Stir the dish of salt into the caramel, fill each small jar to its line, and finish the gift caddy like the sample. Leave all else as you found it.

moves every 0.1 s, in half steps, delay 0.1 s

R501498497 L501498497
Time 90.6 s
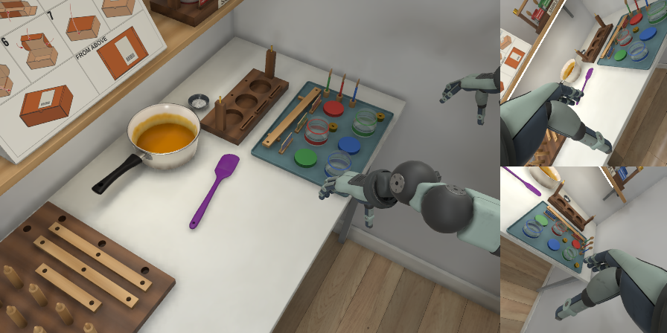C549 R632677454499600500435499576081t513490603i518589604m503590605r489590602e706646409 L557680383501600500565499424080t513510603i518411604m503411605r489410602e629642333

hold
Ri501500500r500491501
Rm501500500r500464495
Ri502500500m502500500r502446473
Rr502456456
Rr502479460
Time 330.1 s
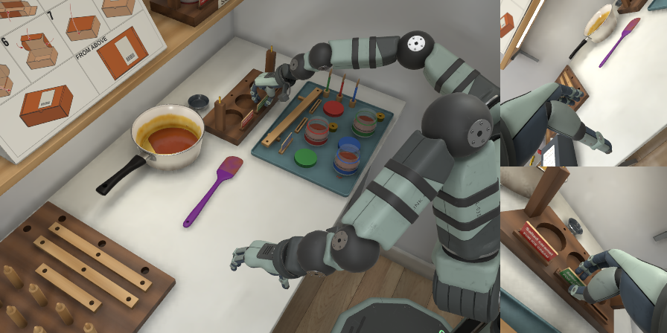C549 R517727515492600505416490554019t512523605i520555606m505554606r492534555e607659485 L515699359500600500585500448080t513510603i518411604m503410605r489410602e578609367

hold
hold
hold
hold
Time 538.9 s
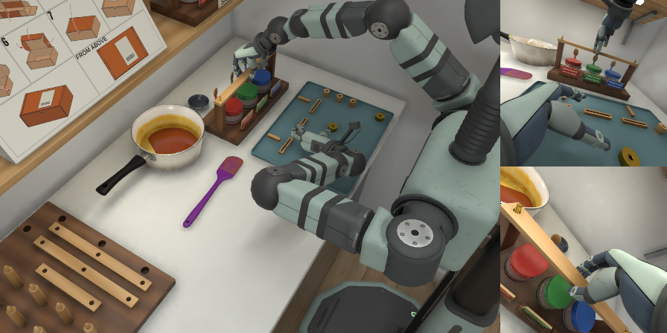C549 R504708520501600501414500552022t513521605i520555606m506555606r492535550e580630471 L555728487511539591599500488078t512507604i519418606m506414605r492466555e520687399

R501498497t500499500i500501500m500501500
Rt500497500i500503500m500503500
Rt500495500i500507500m500507500r500500501
Ri500506500m500505500r500500503
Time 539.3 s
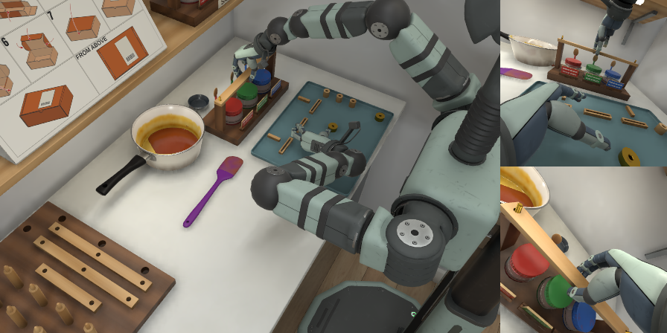C549 R504708520501600501414500552026t512519605i520558606m506558606r492534551e580630471 L555728487511539591599500488078t512507604i519418606m506414605r492466555e520687399

Rt500498500i500503500r500500504
hold
Rr500500502
Rm500500499
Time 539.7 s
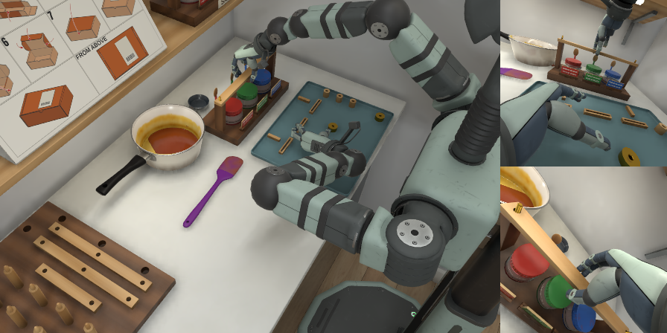C549 R504708520501600501414500552034t512516605i520562606m506562606r492534554e580630471 L555728487511539591599500488078t512507604i519418606m506414605r492466555e520687399

Rr500500501
hold
hold
Lm500501500
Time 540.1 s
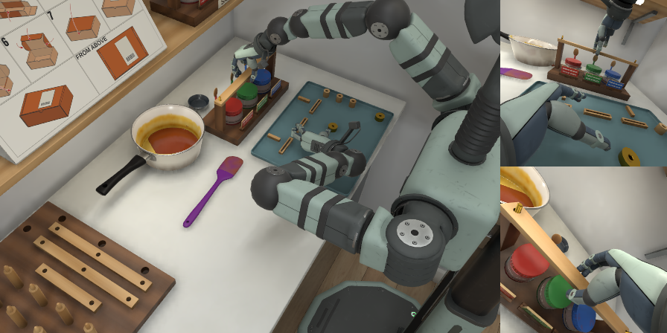C549 R504708520501600501414500552034t512516605i520562606m506562605r492534555e580630471 L555728487511539591599500488078t512507604i519418606m506414605r492466555e520687399

Lt500501500i498495499m499512499
Lt500502499i496494498m498537486
Lt500503499i494494498m499544470
Lm501534461
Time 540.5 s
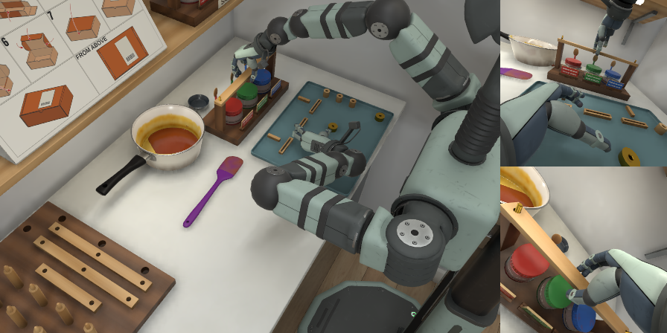C549 R504708520501600501414500552034t512516605i520562606m506562605r492534555e580630471 L555728487511539591599500488070t512509604i517413605m504439599r492466555e520687399

Lm501515471
hold
Lm500501495
hold
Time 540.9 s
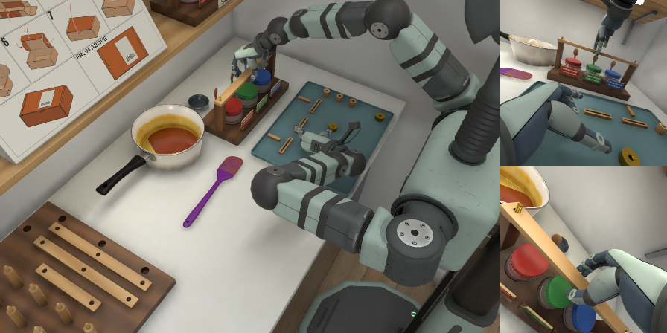C549 R504708520501600501414500552034t512516605i520562606m506562605r492534555e580630471 L555728487511539591599500488060t512510603i513412604m505463564r492466555e520687399

hold
hold
hold
R501462497 L498498492496506505500t500494501i499502500
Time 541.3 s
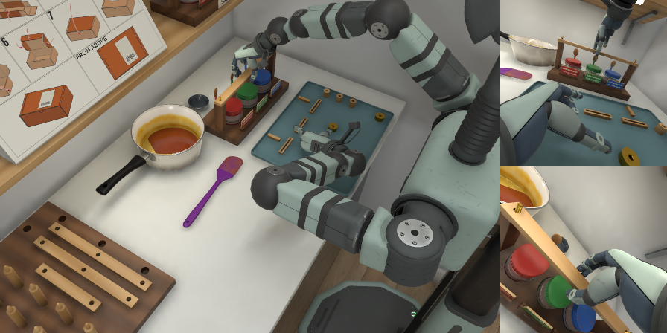C549 R504708520501600501414500552034t512516605i520562606m506562605r492534555e580630471 L555728487511539591599500488060t512510603i513412604m505463563r492466555e520687399

R501426497 L493496486489514508500t500490501i499506501
R503408496 L489492479483520511500t500488501i499508501
R503416496 L488494473480524513500t500488500i500508500
R501446497 L486494473479526516500t500489500i500506499
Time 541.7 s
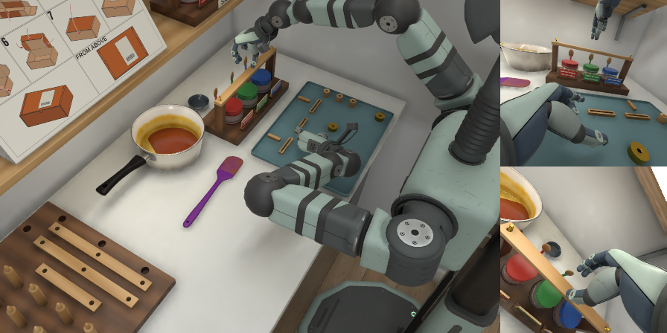C549 R504696520501600501414500552034t512516605i520562606m506562605r492534555e583625470 L554728485517546587598504479047t513501604i512421607m505463563r492466555e517687395

R501482497 L487494475479526516500t500489500
L487494475477526517500t500494500i500504499
L487494475476528515500t500496500i500507499
L487492475479526516500t500498500i500503500
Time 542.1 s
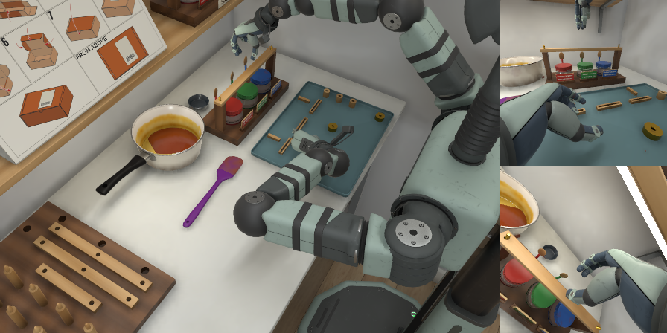C549 R504689520501600501414500552034t512516605i520562606m506562605r492534555e585624470 L551727479526562574591510459031t513489604i512427606m505463563r492466555e512689384

L489492474479526516500i500504500
L490492476479526516500t500497500i500504500
L488492477479526516500t501488498i501514498m500500498r500500498
L489492479479526516500t501500500i500501500m501500500r500501500
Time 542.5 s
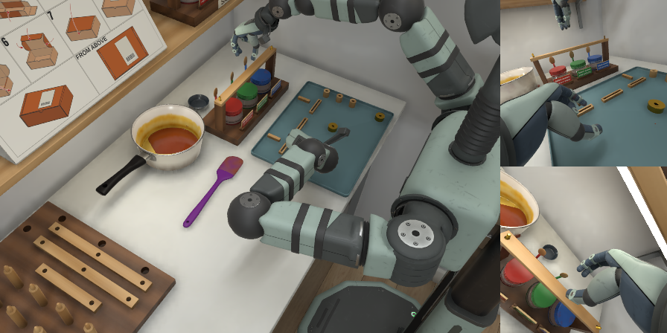C549 R504689520501600501414500552034t512516605i520562606m506562605r492534555e585624469 L548727473531577555578513438025t513486604i513434605m505463563r492466555e509683379

L488492477476526515500t500503500m500500501r500500501
L490494476476526515500m500500501r500500501
L490494476479526516500i500498500
L490494476479526516500
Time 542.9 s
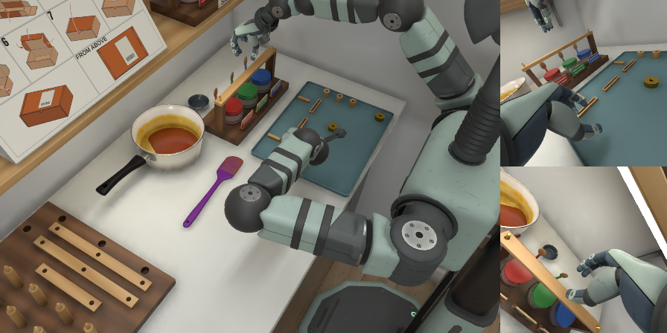C549 R504689520501600501414500552034t512516605i520562606m506562605r492534555e585624469 L545726468530588535563509423025t513487604i513435605m505463563r492466556e508673376

L491494478479526516500
L491494478480528517500
L492494477480528517500
L491494475483526520500
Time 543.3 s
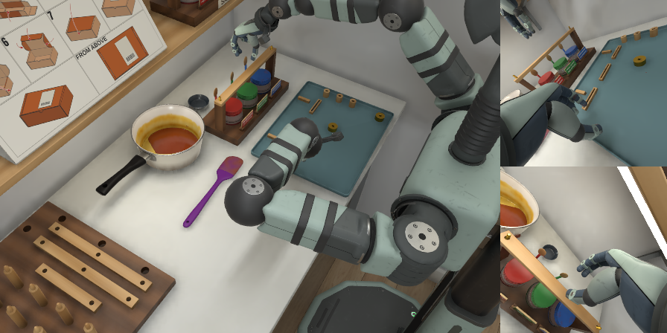C549 R504689520501600501414500552034t512516605i520562606m506562605r492534555e585624469 L542725462524596516545504411025t513487604i513435605m505463563r492466556e508666375

L491496475486526521500
L491498475490528523500e501486493
L491498475492528523500e500492491
L495498478494524519500e501492493
